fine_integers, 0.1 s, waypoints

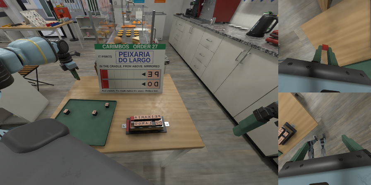R 400 -219 214, 0 0 -100, 0 -100 0, 110. L 520 656 60, 1 0 -100, -22 -98 0, 19. Base. Camera 208 33 450, 64 29 -71, 41 -91 0
40018,-21932,21441,31390,10,-38,11000,51995,65612,6049,31226,-3442,115,1906,0,0,0

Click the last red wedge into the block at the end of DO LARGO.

40076,-21910,21460,31419,5,4,11000,52046,65575,9722,31230,-3302,83,1307,16,68,-1
